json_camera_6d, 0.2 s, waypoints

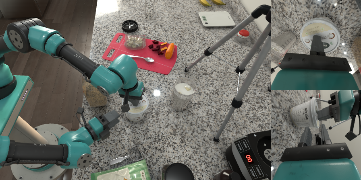R -84 110 743, 75 -47 47, 9 -63 -77, 30. L 3 47 777, 24 64 73, -91 -10 39, 0. Camera 782, 0 -57 -82
{"right": {"position": [-0.084, 0.110, 0.743], "rotation": [-0.657, -0.621, 0.427, 0.090, -0.626, -0.774], "gripper": 0.030}, "left": {"position": [0.003, 0.047, 0.777], "rotation": [-0.324, 0.766, -0.556, -0.914, -0.102, 0.392], "gripper": 0.000}}

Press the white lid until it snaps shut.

{"right": {"position": [-0.084, 0.110, 0.744], "rotation": [-0.657, -0.621, 0.426, 0.090, -0.626, -0.774], "gripper": 0.030}, "left": {"position": [0.003, 0.053, 0.786], "rotation": [-0.324, 0.765, -0.556, -0.915, -0.104, 0.391], "gripper": 0.000}}
